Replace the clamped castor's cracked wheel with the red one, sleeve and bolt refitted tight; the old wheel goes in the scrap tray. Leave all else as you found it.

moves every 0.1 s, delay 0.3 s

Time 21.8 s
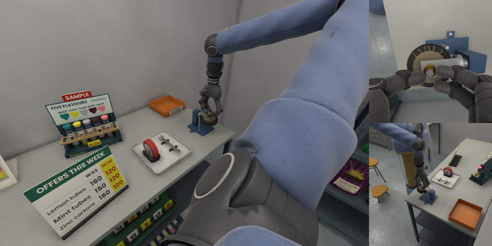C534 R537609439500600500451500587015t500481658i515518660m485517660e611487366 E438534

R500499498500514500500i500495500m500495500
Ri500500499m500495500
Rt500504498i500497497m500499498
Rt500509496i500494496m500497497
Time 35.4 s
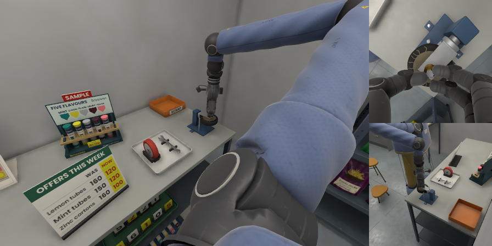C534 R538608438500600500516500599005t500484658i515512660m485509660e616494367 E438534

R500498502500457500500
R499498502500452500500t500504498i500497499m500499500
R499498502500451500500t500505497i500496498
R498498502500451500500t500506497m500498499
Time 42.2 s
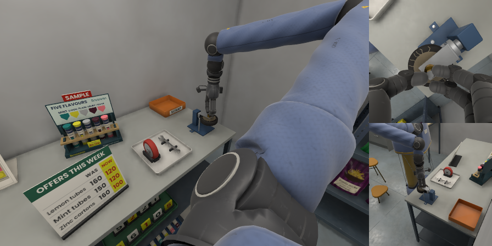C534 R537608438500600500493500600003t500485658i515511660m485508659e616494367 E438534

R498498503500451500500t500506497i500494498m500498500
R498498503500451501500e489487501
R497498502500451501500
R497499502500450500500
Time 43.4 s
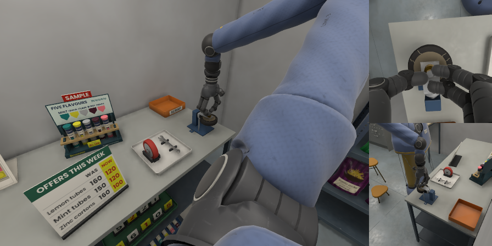C534 R535608439500600500425500434001t500485659i515511661m485506658e603476366 E438534

R496499497500448500500
R496498496500448500500
R497499496500448501500
R497499495500448501500
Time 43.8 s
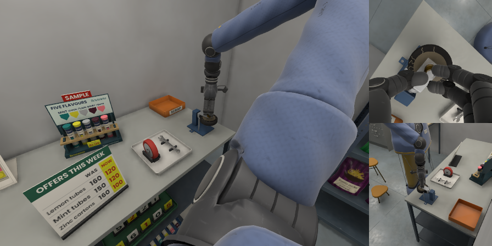C534 R534608438500600500491500400001t500485659i515511661m485506658e597469363 E438534

R498499495500449500500
R499499495500450500500
R499499495499451500500
R500499496499451501500
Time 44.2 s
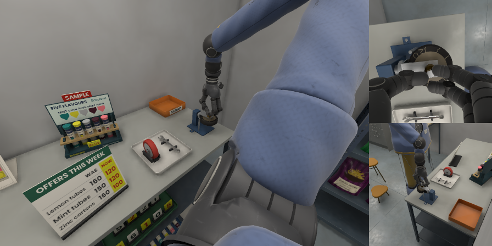C534 R535607437500600500562500421001t500485659i515512661m485506658e592462360 E438534

R501499496500450501500
R502499496500450501500e480488500
R502499497500451500500
R502499498500451500500
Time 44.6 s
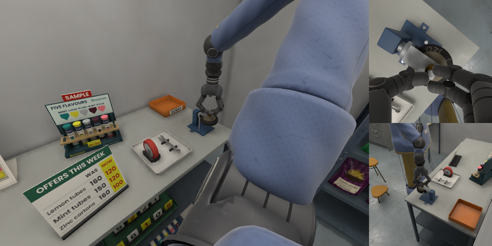C534 R536607437500600500598500483001t500486659i515512661m485506658e585455359 E438534

R503498499500450500500i500492496
R503498499499458500500t500502499i500495498
R503498499499475500500t500500501i500500499
R502498499500489501500t500498500i500502500m500501500
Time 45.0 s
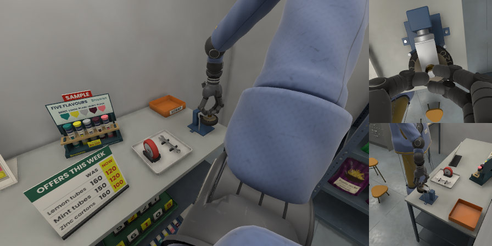C534 R537608437500600500585500553000t500486658i515512661m485506658e576449357 E438534

R502499498t500497500i500504500m500503500
Rt500496499i500505500m500505500
Rt500493500i500508500m500511501
Rt500487500i500513499m500517501
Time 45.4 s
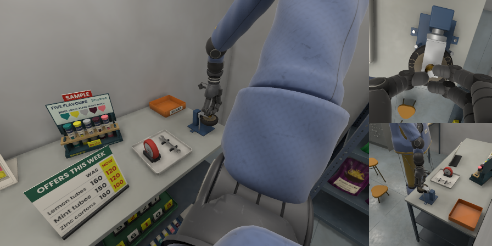C534 R538607437500600500563500578002t500485659i515513661m485506658e571446357 E438534

R500498499t500490500m500516502
Rt500494500
Ri500502500
hold
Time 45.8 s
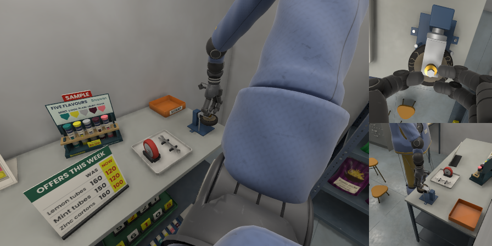C534 R537608437499600500563500578025t500475659i515523661m485519659e571446357 E438534

Rt500502500i500497499m500499500
R499499499
R498500499i500498500
R496501499
R495503499
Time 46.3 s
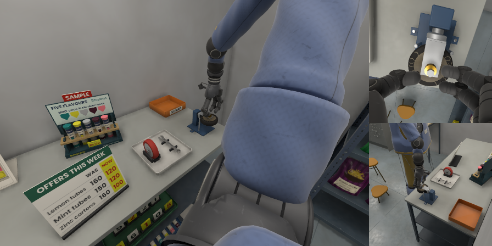C534 R537608437499600500563500578032t500472658i515526660m485526660e571446357 E438534

R497505499
R499507499
R500506499
R500504499
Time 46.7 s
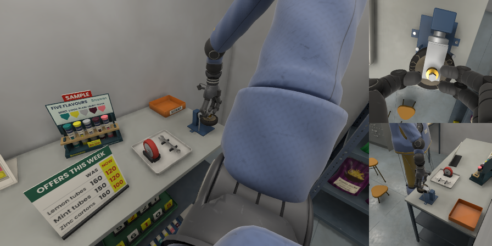C534 R536609438500600500563500578030t500473658i515525660m485525660e571447358 E438534

hold
hold
Rt500502500i500496499m500497500
Rt500504500i500495499m500495500
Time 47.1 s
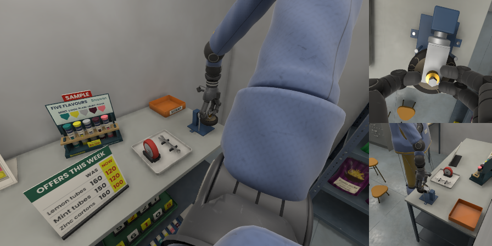C534 R535612438499600500563501578030t500473658i515525660m485525660e571449360 E438534

Ri500495500
Rt500504500i500495500m500495500
Rt500503500i500495500m500495500
Rt500503500i500495500m500499500
Rt500503500i500495500m500501500
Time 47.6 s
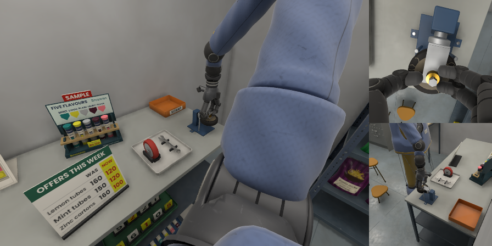C534 R535612438499600500563500578023t500476658i515521660m485521660e571449360 E438534

Rt500504500i500500501
Rt500499500i500499500m500499500
Rt500501498i500498498m500496498
Rt500504497i500495497m500494497
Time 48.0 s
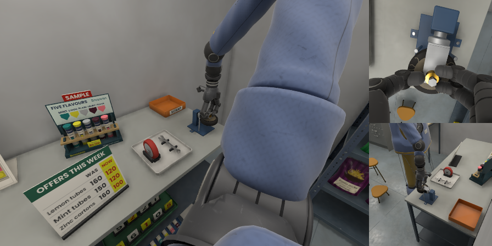C534 R535612438499600500563500578016t500480659i515516660m485520660e571449360 E438534

Rt500504498m500495498
hold
Ri500498499
hold
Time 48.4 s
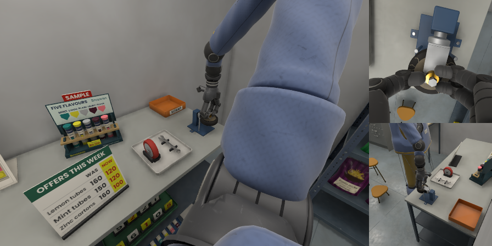C534 R535612438499600500563500578014t500481658i515515660m485519660e571449360 E438534

Ri500497499m500495498
Rt500504498m500494498
Rt500505497i500496498m500494497
R501496498
R500493498t500506498i500495498m500492497
R500488498
R500484498e507501497
R500478498i500494498m500491496e518505495
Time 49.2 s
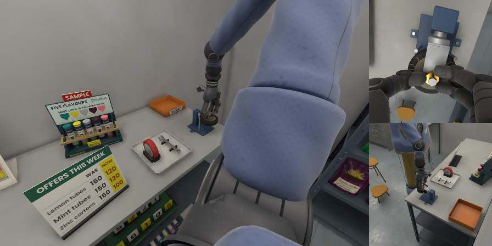C534 R535611438499600500563500578013t500482657i515514659m485519660e571449360 E438534

R500474498t500506497e522506494
R501472499i500496499m500496499e521506494
R500473499t500498503i500501503m500501503e519507496
R500483499t500501504i500498503m500499503e511506500
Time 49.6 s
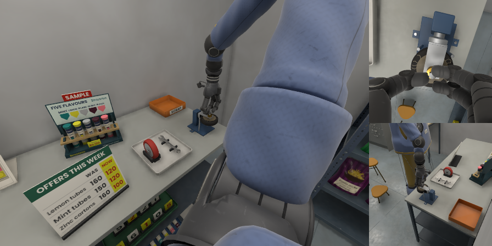C534 R536604437499600500563500578002t500487656i515510658m485513658e575448356 E438534

R499493499t500502503m500497502e503505504
Rt500504501i500498500m500495500
R500499499t500501499i500498499m500499499
Rt500504497i500497498m500497498
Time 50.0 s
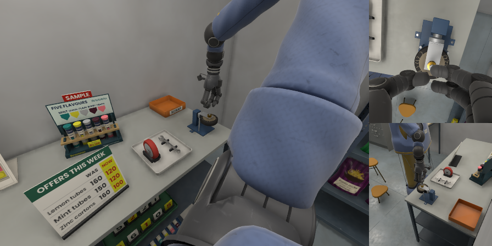C534 R535596438499600500563500578000t500488658i515508660m485511660e582449353 E438534

R500499498500505500500t500501498i500499499m500500499
R500500498500513500500t500496500i500506500m500505500e519518509
R500501498500524500500t500489502i500511500m500510501e528526511
R500503499500533500500t500489502i500513501m500511502
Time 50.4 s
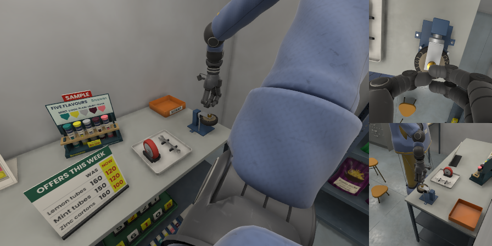C534 R535596438499600500563500577000t500491657i515505659m485508659e583449353 E438534

R499503499500538500500m500507501
R498503498501539500500t500497500
R499503498501539499500
R500504498500540500500
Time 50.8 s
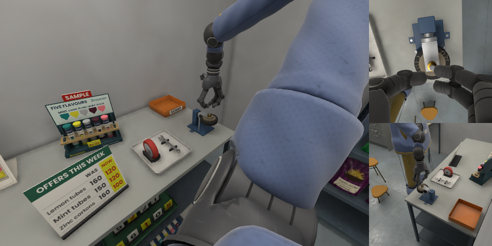C534 R535597438499600500588501547013t500481659i515517660m485517660e591456355 E438534

R500504499500540500500
R500504499500539500500
R499504498500539500500
R499503498500540500500
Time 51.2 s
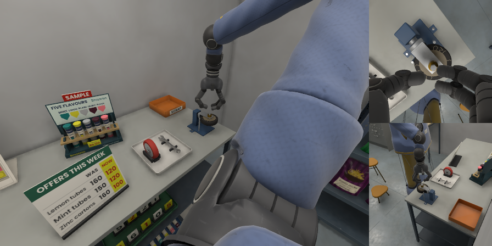C534 R535599438499600500599501489017t500480659i515519660m485519660e597463357 E438534

R499503499500540500500
R499504499500540499500
R499504499500539499500
R499504498500537500500
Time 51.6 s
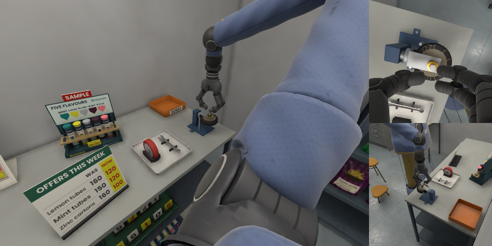C534 R534602437499600500576501435017t500480659i515520660m485519660e602469360 E438534

R500505499501528500500
R500507499500516500500
R500507498500507500500
R500506499t500502500i500499500m500499500
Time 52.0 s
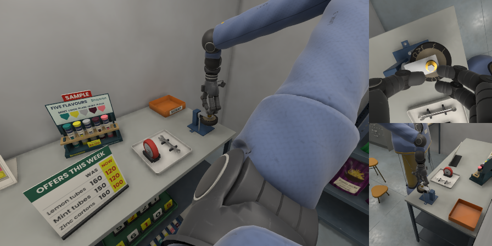C534 R534604437499600500529500404017t500480659i515520660m485519660e605475363 E438534

R500503499t500506500i500495500m500495500
R500500498500500500500
Ri500495500m500495500
Rt500499500i500495500m500495500
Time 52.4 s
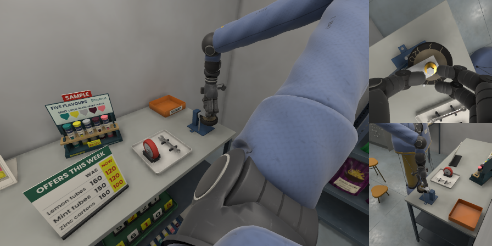C534 R534608438500600500519500402016t500481659i515519660m485518660e606478364 E438534

Ri500495500m500495500
Ri500495500m500495500
Rt500500499i500499499m500500499
Rt500503498i500498498m500499499
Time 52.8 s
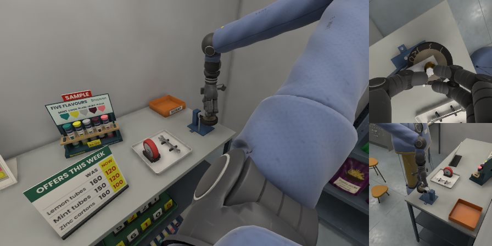C534 R534608437500600500519500402006t500484659i515513661m485512660e606478365 E438534

hold
Rt500504498i500497498m500498499
R500499500500513500500i500496498
R500499501500533500500t500504498i500495498
R500499502500545500500t500505498m500498499
R501499502501549500500i500494498
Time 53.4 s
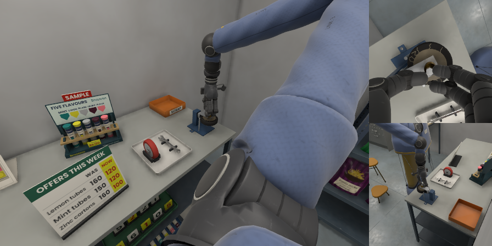C534 R534608437500600500517500401004t500484658i515512660m485509659e606478365 E438534

R501499501501549500500t500506497m500498499
R502499500500549500500
R502499500500543500500t500507497i500493497m500498500
R500499498500508500500
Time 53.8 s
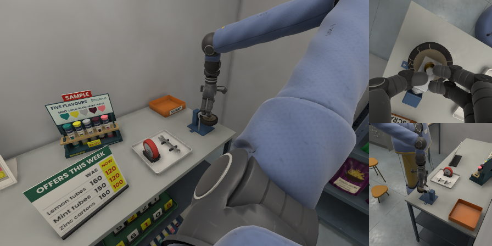C534 R534607439500600501453500412003t500484659i515512661m485507658e609484366 E438534

R498499496500471500500e496498502
R498499495500453500500e494493501
R499499494500449500500
R499499494500449500500
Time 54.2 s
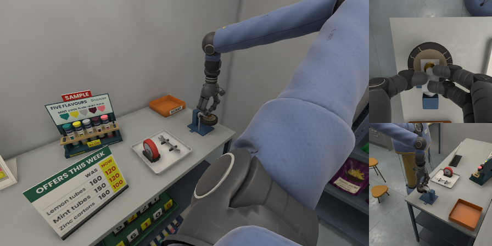C534 R534607440499600500427500432002t500485659i515512661m485505658e611487367 E438534

R500500494500449500500
R501499495500449500500
R501499495500450500500
R502499496500450500500
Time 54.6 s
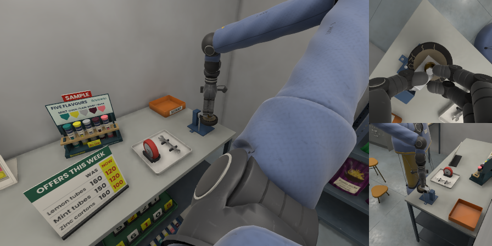C534 R534608438500600500482500402002t500485659i515512661m485505658e608482366 E438534

R503499496500450500500
R503499497500450500500
R503499497500450500500
R503499498500450500500
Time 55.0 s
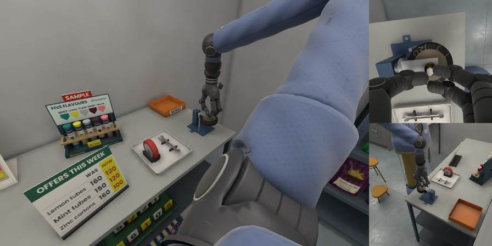C534 R534608437500600500562500422001t500485659i515513661m485505658e604475364 E438534

R503499499500450500500
R503499500499451500500
R503499500499451500500
R503499501500451501500
